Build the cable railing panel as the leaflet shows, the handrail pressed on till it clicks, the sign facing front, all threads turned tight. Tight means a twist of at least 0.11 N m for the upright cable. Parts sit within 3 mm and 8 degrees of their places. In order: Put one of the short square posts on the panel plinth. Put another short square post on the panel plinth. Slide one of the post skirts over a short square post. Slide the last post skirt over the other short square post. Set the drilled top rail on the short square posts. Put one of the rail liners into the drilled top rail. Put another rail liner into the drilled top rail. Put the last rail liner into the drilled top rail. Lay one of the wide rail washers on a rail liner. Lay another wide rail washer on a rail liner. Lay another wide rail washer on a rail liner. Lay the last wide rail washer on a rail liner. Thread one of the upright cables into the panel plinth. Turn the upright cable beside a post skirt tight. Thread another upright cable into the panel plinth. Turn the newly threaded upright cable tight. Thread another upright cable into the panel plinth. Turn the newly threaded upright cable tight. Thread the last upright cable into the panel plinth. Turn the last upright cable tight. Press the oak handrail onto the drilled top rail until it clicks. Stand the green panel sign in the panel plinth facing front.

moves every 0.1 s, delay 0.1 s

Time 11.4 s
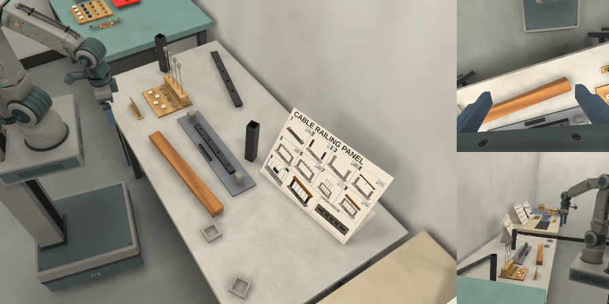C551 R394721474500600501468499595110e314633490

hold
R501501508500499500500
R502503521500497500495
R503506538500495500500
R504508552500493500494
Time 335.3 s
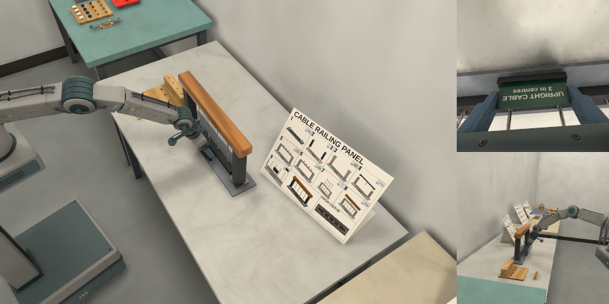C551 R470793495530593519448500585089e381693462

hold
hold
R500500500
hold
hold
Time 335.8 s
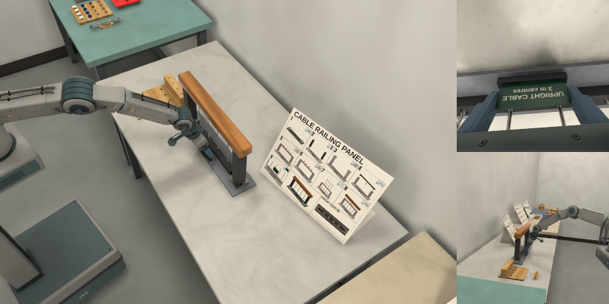C551 R470793495530593519448500585089e381693462

hold
R500500500500500500517
hold
hold
hold
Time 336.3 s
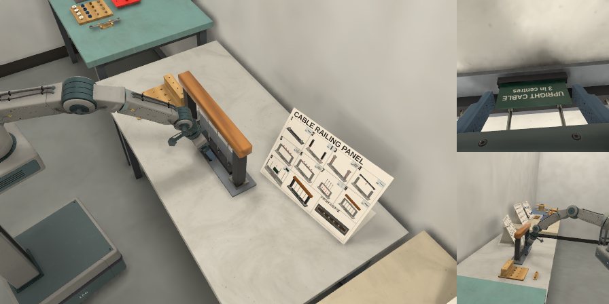C551 R470793495530593519448500585106e381693462

R500500500
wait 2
R496490498
R491479495
R486467491
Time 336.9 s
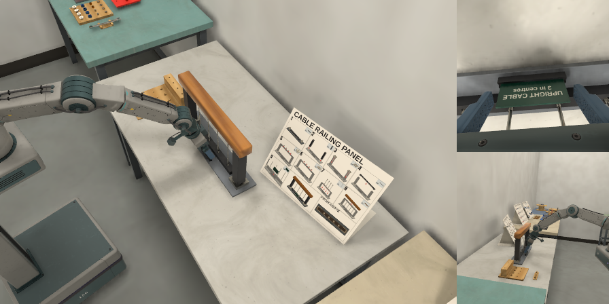C551 R469791494530593519448500585106e380691462

R481462488
R476459486500500499500
R474459485
R477466487
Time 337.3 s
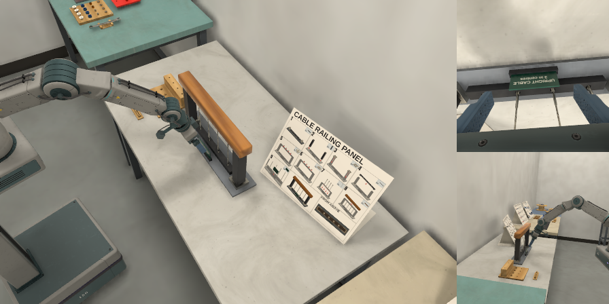C551 R461775489532593519448500585106e375673457

R483475490
R491487494
R497495498
hold
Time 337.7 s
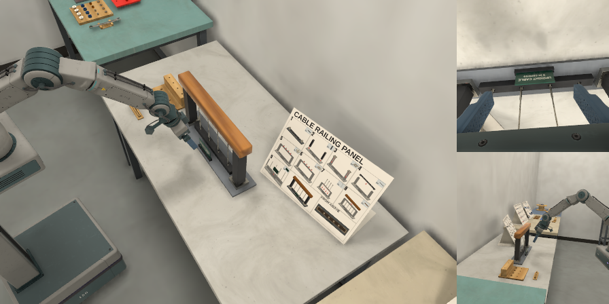C551 R455766485532593519448500585106e368661453

hold
hold
hold
hold
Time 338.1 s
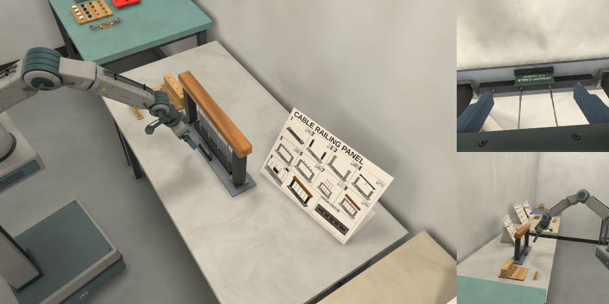C551 R455766485531593519448500585106e369661453

hold
hold
hold
hold
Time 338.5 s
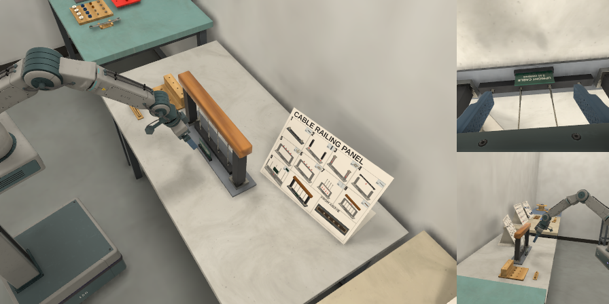C551 R455766485531593519448500585106e369661453

done
